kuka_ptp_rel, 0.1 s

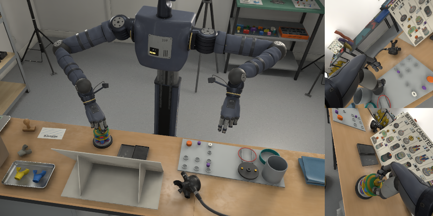R joints 55 60 -72 112 70 -48 0, 487 -189 101, 0 -1 -100, 63 77 -1, 31, tips 15 24 124, 24 70 126, 7 70 125, -10 40 63, -22 39 57. L joints 88 94 -88 128 67 -60 41, 440 380 234, 0 0 -100, -100 0 0, 31, tips 15 -24 125, 24 -70 126, 6 -70 125, -10 -40 66, -21 -39 59. Torso joints 830. Base. Camera 1375 335 1112, -73 -18 -66, -26 96 3

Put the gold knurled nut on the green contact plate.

R: PTP_REL {A1 1.02, A2 -1.97, A3 0.26, A4 -4.22, A5 8.52, A6 -3.90, A7 -14.39}
L: PTP_REL {A1 -0.03, A2 -0.04, A3 -0.03, A4 -0.13, A5 0.03, A6 0.07, A7 -0.08}
L: GRIP(30.4)
